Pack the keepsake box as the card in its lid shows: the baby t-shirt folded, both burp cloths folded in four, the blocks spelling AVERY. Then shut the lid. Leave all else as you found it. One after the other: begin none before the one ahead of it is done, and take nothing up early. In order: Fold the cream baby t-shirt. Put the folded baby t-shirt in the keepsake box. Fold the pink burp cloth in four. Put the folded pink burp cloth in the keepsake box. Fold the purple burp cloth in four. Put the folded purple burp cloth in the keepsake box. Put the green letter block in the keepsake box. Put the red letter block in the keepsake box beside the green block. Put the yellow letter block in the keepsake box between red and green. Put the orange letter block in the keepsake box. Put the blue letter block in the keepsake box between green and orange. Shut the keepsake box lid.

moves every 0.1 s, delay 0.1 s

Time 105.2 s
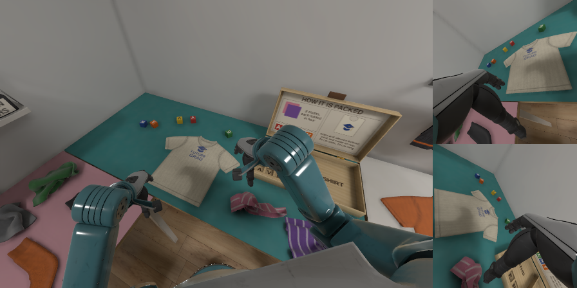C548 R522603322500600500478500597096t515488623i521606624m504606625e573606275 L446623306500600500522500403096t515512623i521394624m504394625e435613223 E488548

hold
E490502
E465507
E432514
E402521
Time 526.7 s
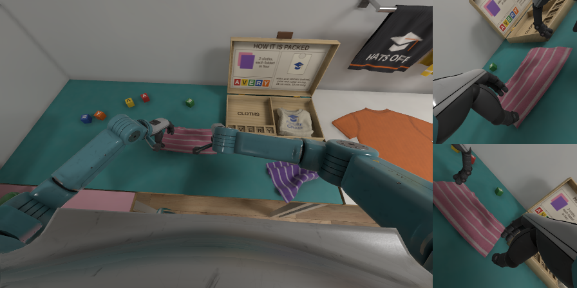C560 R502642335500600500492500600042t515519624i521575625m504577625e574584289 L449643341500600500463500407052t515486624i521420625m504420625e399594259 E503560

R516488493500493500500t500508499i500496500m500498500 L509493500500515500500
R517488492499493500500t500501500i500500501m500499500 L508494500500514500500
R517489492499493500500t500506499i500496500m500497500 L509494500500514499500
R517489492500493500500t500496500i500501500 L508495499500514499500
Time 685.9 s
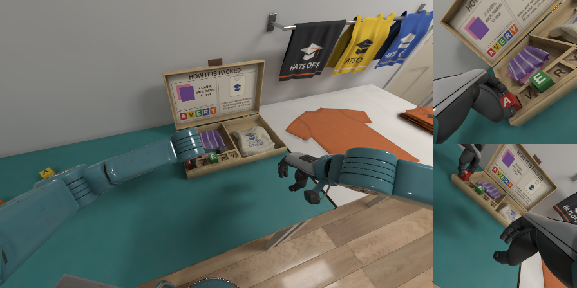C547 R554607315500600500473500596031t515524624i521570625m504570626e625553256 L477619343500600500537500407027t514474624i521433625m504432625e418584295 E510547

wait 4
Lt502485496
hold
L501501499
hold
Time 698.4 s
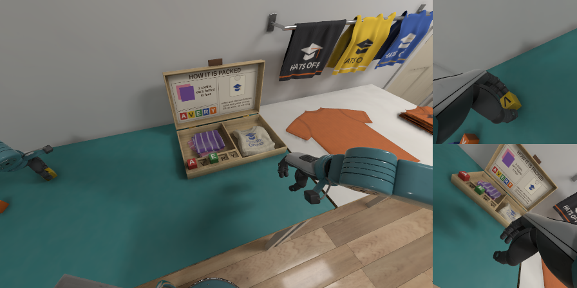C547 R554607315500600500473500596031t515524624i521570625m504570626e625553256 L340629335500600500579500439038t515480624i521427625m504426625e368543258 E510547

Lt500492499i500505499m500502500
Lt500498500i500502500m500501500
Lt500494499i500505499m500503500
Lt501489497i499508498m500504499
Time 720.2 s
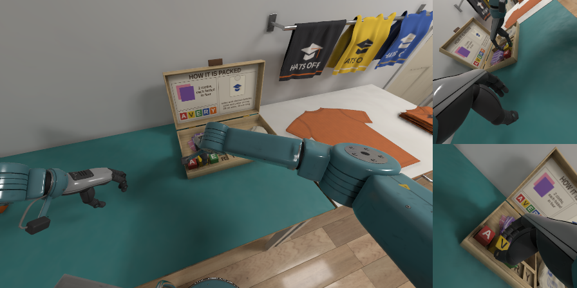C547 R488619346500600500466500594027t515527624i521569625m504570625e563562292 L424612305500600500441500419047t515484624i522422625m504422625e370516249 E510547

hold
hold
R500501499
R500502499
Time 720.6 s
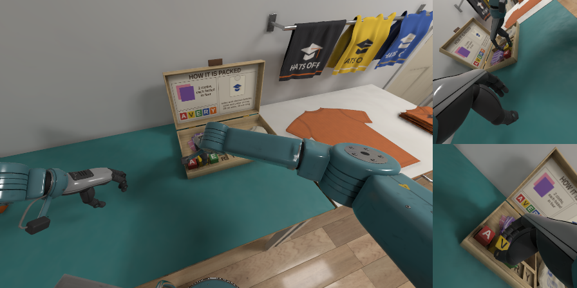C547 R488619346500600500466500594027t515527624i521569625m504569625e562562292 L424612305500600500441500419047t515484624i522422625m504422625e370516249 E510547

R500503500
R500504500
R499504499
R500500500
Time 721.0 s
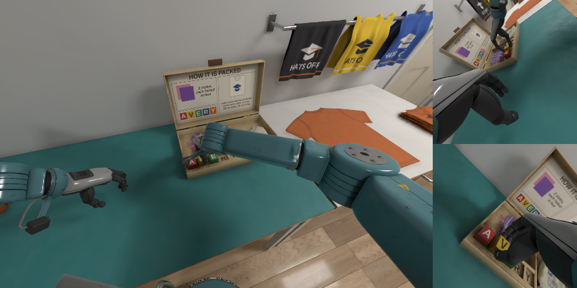C547 R488620346500600500466500594027t515527624i521569625m504569625e562562292 L424612305500600500441500419047t515484624i522422625m504422625e370516249 E510547

hold
hold
hold
hold
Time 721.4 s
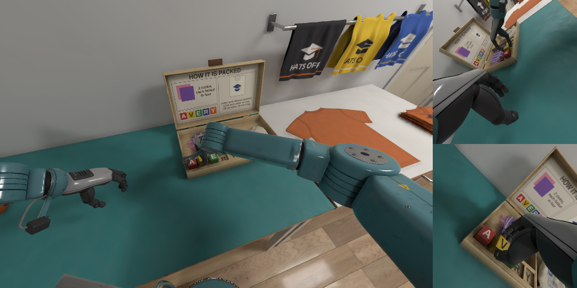C547 R488619346500600500466500594027t515527624i521569625m504569625e563562292 L424612305500600500441500419047t515484624i522422625m504422625e370516249 E510547

hold
R499499499
R500497499500501500500
R500497499
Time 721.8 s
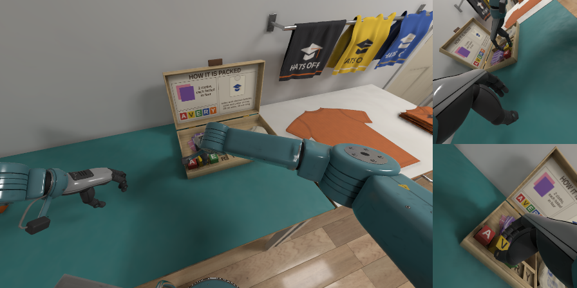C547 R488619346500600500466500594027t515527624i521569625m504569625e562562292 L424612305500600500441500419047t515484624i522422625m504422625e370516249 E510547

hold
hold
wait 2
R500501500
R500502500
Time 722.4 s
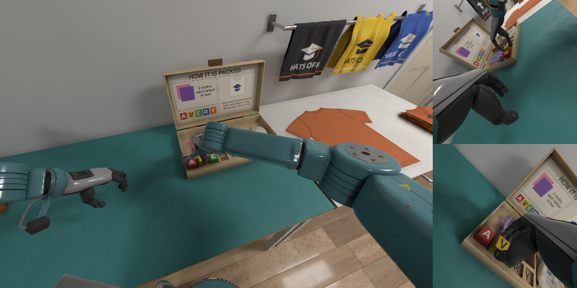C547 R488618346500600500467500594027t515527624i521569625m504569625e563562292 L424612305500600500441500419047t515484624i522422625m504422625e370516249 E510547

R500503500
R500503500
R500503500
R500500500
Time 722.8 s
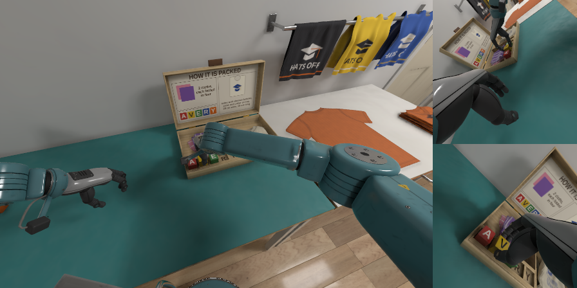C547 R488619346500600500467500594027t515527624i521569625m504569625e562562292 L424612305500600500441500419047t515484624i522422625m504422625e370516249 E510547

hold
hold
hold
hold
hold
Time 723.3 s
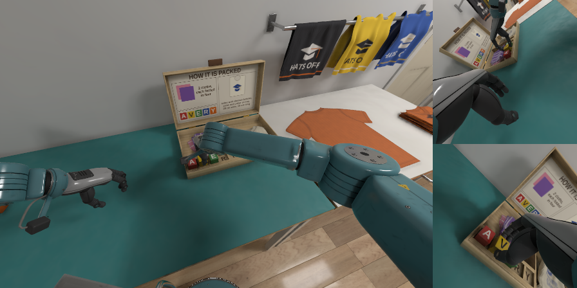C547 R488619346500600500467500594027t515527624i521569625m504569625e562562292 L424612305500600500441500419047t515484624i522422625m504422625e370516249 E510547

hold
R501499500
R501498501
hold
hold
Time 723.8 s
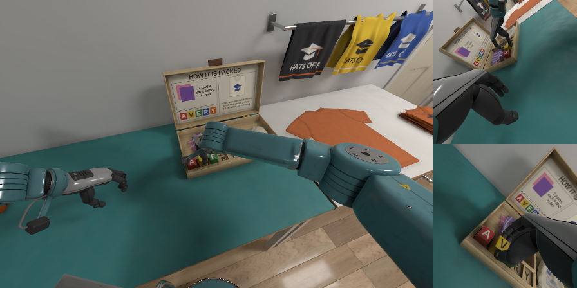C547 R488618346500600500467500594027t515527624i521569625m504569625e563562292 L424612305500600500441500419047t515484624i522422625m504422625e370516249 E510547

R500501500
R500502500
R500502500
R499502500
R500502500
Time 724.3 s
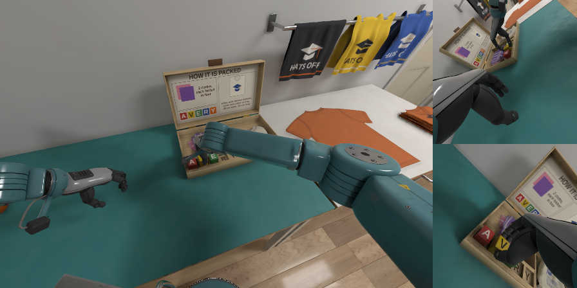C547 R488619346500600500467500594027t515527624i521569625m504569625e563562292 L424612305500600500441500419047t515484624i522422625m504422625e370516249 E510547

R500502500
R500503500
hold
R500502500
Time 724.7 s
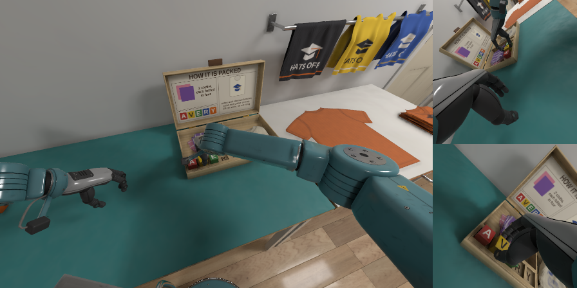C547 R488620346500600500467500594027t515527624i521569625m504569625e562563292 L424612305500600500441500419047t515484624i522422625m504422625e370516249 E510547

R500502500
R500503500
hold
R500501500
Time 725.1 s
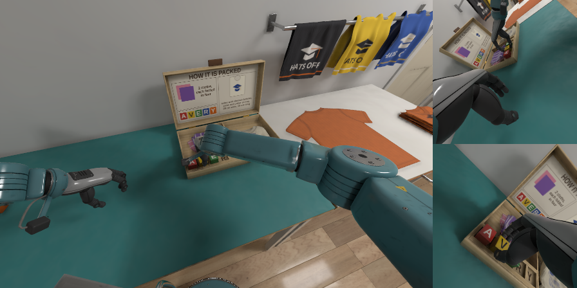C547 R488621346500600500467500594027t515527624i521569625m504569625e562563292 L424612305500600500441500419047t515484624i522422625m504422625e370516249 E510547

hold
hold
Rt501508498i500495499m500497499
Rt499500500i500499500m500499500
Rt500499500i500501500m500501500
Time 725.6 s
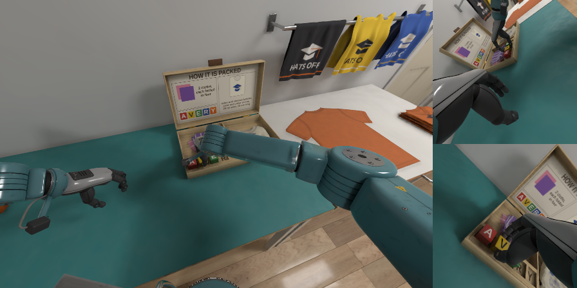C547 R488621346500600500467500594028t516527624i521569625m504570625e562563292 L424612305500600500441500419047t515484624i522422625m504422625e370516249 E510547

Rt500499500i500502500m500502500
Rt500498500i500502500m500503500
Rt500498500i500503500m500503500
Rt500497500
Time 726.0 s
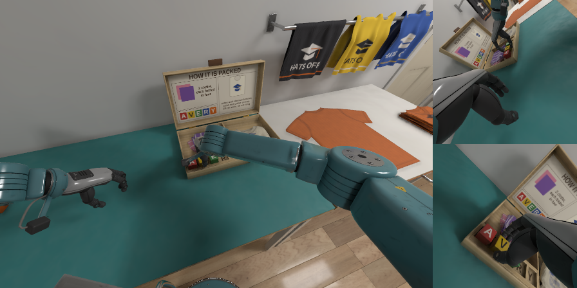C547 R488621346500600500467500594032t515524624i521571626m504572625e562563292 L424612305500600500441500419047t515484624i522422625m504422625e370516249 E510547

Rt500497500m500501500
Rt500497500
hold
R500497500t500498500i500501500
R500492500m500501500
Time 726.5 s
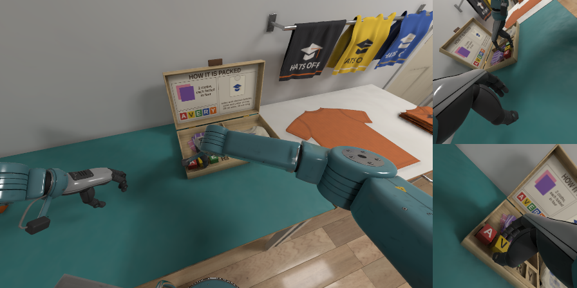C547 R488621346500600500467500594037t515521624i521573626m504573625e562564292 L424612305500600500441500419047t515484624i522422625m504422625e370516249 E510547

R500482500
R500471500
R500472500
R500485500
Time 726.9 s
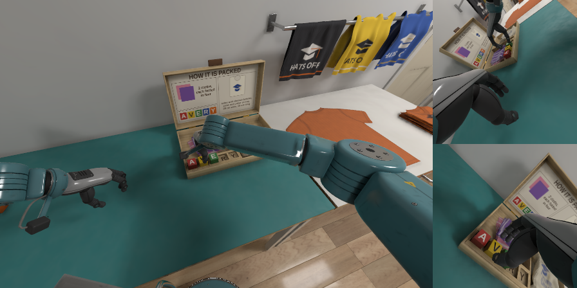C547 R488612346500600500467500594039t515520624i521574626m504574625e563560293 L424612305500600500441500419047t515484624i522422625m504422625e370516249 E510547

hold
hold
R514497496501499500500i500499500 L480499500500493500500
R528493492t500504500i500496499m500499500e532494498 L459498500500487500500
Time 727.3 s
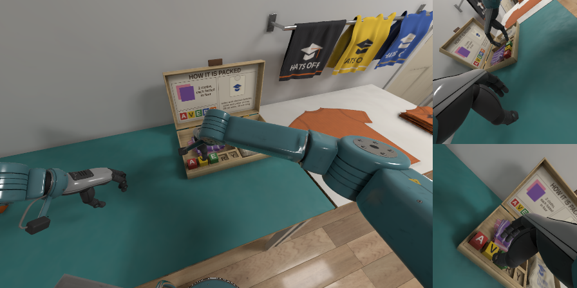C547 R489610346500600500467500594039t515520624i521574626m504574625e564558293 L424612305500600500442500419047t515484624i522422625m504422625e370516249 E510547

R535490490500499500500t500501500i500499500 L451497499500485500500
R534491490500498500500t500504500i500497500 L451498499500484500500
R533493491t500499500i500501500 L450499500500484500500
R533494492499499499500 L450499500500485501500
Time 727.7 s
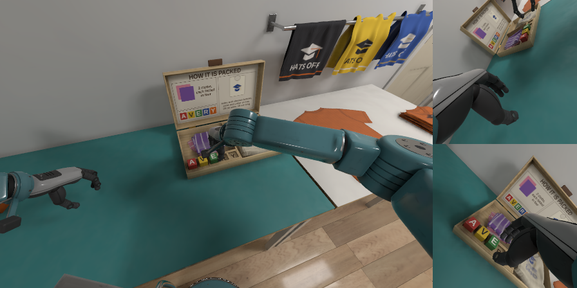C547 R503606342500600501465499594035t515523624i521572625m504574625e578557292 L403611305501600500462501407047t515484624i522422625m504422625e371510240 E510547

R533495493499498499500t500498500 L450500499499487501500
R533497493500498500500 L450501499500490500500
R533500494500498500500e530495486 L449502499500492500500
R532502495499498500500 L449502499500492501500
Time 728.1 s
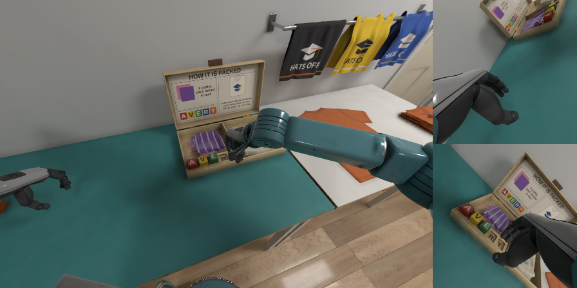C547 R517604339500600501463499593037t515521624i521573625m504573625e592556287 L381611304501600500479500402047t515484624i522422625m504422625e373507238 E510547

R532501495499497500500 L449502499500492501500
R532501495500497500500 L449502499500492500500
R532501495500498500500 L449502499500492500500
R532501495500498500500 L448502500500492501500
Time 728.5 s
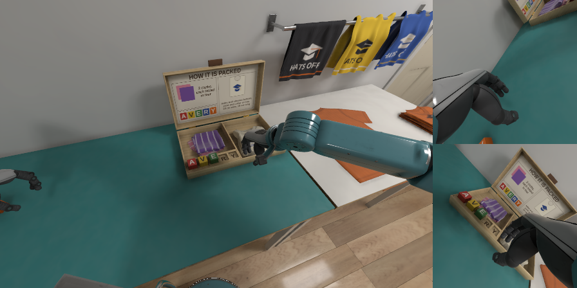C547 R531605337500600501459499591037t515521624i521573625m504573625e604554280 L358612304501600500490500400047t515484624i522422625m504422625e373506242 E510547

R532501495500498500500 L449502500500492501500
R532501494499498500500 L450502499500491501500
R533501495499497500500e521492480 L453503499500491500500
R534501495500497500500 L458505499500492500500
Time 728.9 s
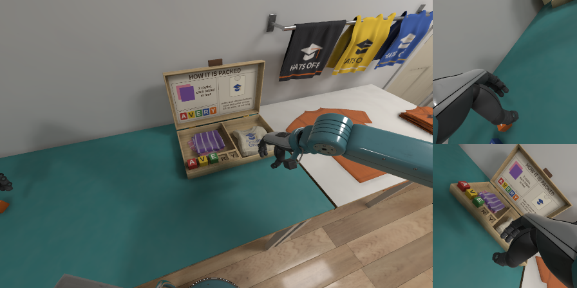C547 R545605334500600500456500590037t515521624i521573625m504573625e614553271 L337613303500600500503500400047t515484624i522422625m504422625e371511248 E510547

R535502495500498499500 L468508500
R536503495500498500500 L478510500
R537503495500498500500 L485513500
R536503495500498500500 L491513501
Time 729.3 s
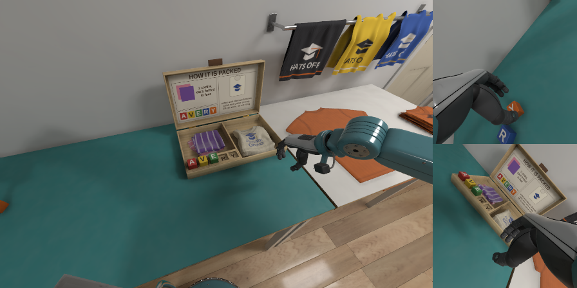C547 R561606332500600501453499588037t515521624i521573625m504573625e623551261 L324616303501600500508500400047t515484624i522422625m504422625e369520252 E510547

R523502497 L496508501
L499503500
R500500500
hold
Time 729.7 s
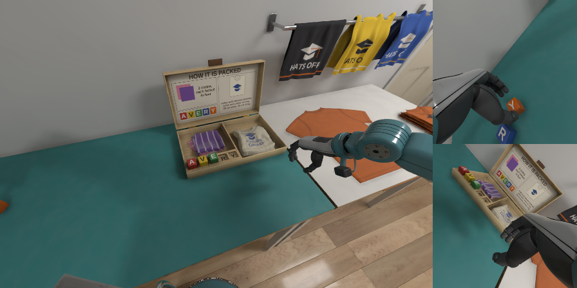C547 R569607331500600501451499587037t515521624i521573625m504573625e627550255 L322619303500600500508500400047t515484624i522422625m504422625e368525253 E510547

L499501500t500498500i500502500m500502500
L497506501t500496500m500501500
L496512502t500499500m500502500
L496516502t500495500i499502500
L495516502500499501500t500501500i500500501
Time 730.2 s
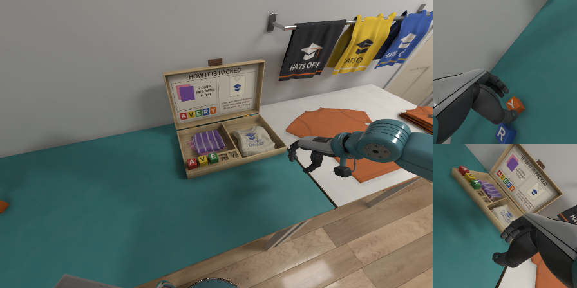C547 R569607331500600501451499587037t515521624i521573625m504573625e627550255 L321622303500600500508500400044t515482624i521424625m504423625e368528253 E510547

L497514501
L499512500i500499500
L500508500
hold
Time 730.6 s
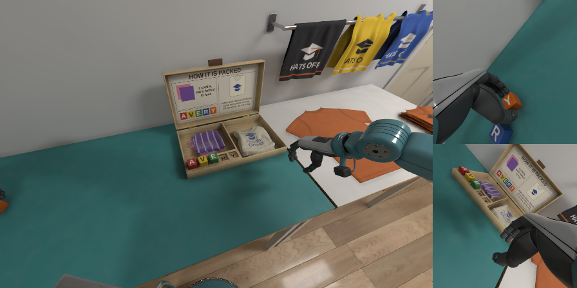C547 R569607331500600501451499587037t515521624i521573625m504573625e627550255 L320628304500600500509500400044t515482624i521424626m504424625e367535254 E510547

hold
hold
Lt500495500i500505500m500504500
hold
Lm500504500
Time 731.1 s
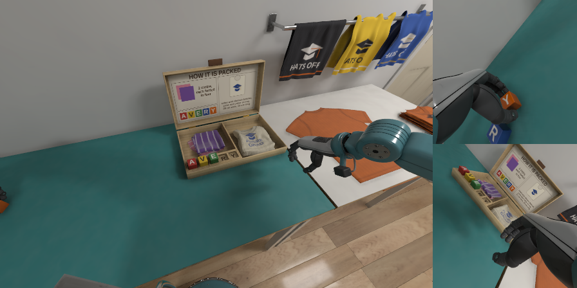C547 R569607331500600501451499587037t515521624i521573625m504573625e627550255 L320629304499600500509500400040t515481624i521426625m504426625e367535254 E510547

Li500501500m500501500
Lt501492499i500505499m500502500
Lt500499500i500501500m500500501
Lt500495500i500504500m500502500
Lt501490498i500507499m500504499
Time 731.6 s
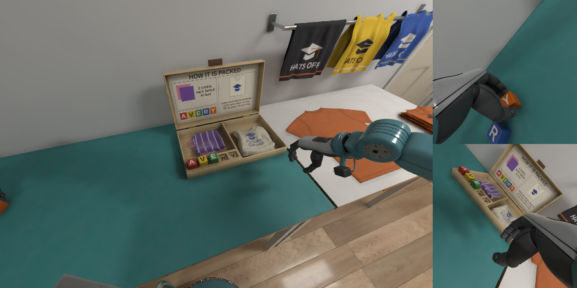C547 R569607331500600501451499587037t515521624i521573625m504573625e627550255 L320629304499600500509500400031t516475624i521430625m504429625e367535254 E510547

Lt501484496i500511497m500506498
hold
Lt501484496i499512497m500507499
hold
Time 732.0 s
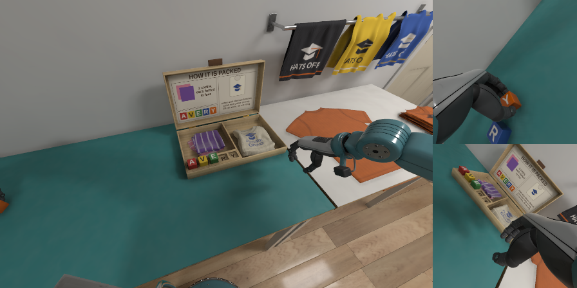C547 R569607331500600501451499587037t515521624i521573625m504573625e627550255 L320629304499600500509500400028t515473624i521432625m504430625e367535254 E510547

hold
hold
hold
hold
L503487502
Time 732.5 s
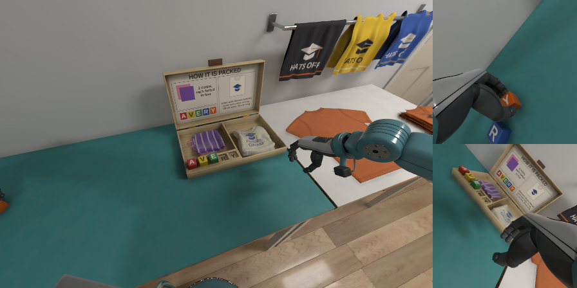C547 R569607331500600501451499587037t515521624i521573625m504573625e627550255 L320629304499600500509500400027t515474624i521432625m504431625e367535254 E510547

L507475503
L512471505500499500500
L517475506499499499500
L524481509
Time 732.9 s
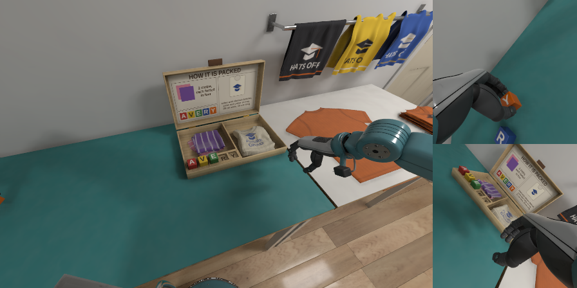C547 R569607331500600501451499587037t515521624i521573625m504573625e627550255 L324619306499600500510500400027t515474624i521432625m504431625e368526253 E510547

L531488512
L538492515
L542495515
L543496516500499500500
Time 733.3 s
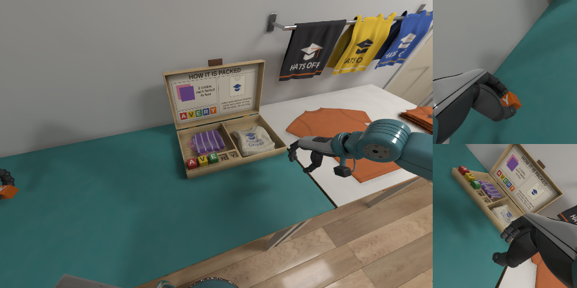C547 R569607331500600501451499587037t515521624i521573625m504573625e627550255 L338614311500600499510499401027t515474624i521432625m504431625e371515252 E510547

L543497516
L544497516
L543496516
L543497516501500499500
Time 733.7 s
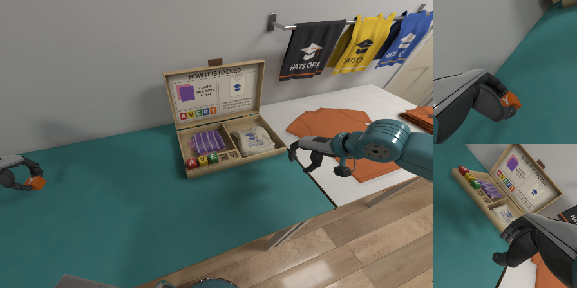C547 R569607331500600501451499587037t515521624i521573625m504573625e627550255 L357613318500600499511499401027t515474624i521432625m504431625e372510251 E510547

L543497516
L544497516
L543496516
L543497515
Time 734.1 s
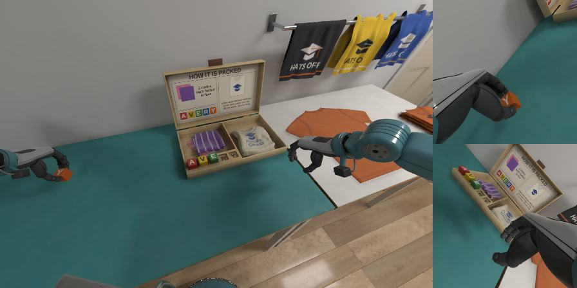C547 R569607331500600501451499587037t515521624i521573625m504573625e627550255 L376611325500600500511500401027t515474624i521432625m504431625e372511251 E510547

L544497513
L544497512500499500500e497515511
L544497510500498500500
L544497509500497500500
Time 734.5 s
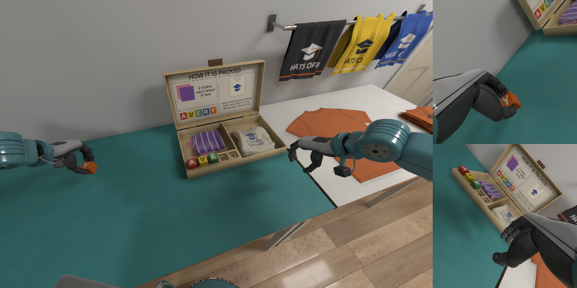C547 R569607331500600501451499587037t515521624i521573625m504573625e627550255 L395610331500600500512500401027t515474624i521432625m504431625e371516255 E510547

L545497508
L544497508500498500500
L543497507500497500500e502590505
L542497507500497500500
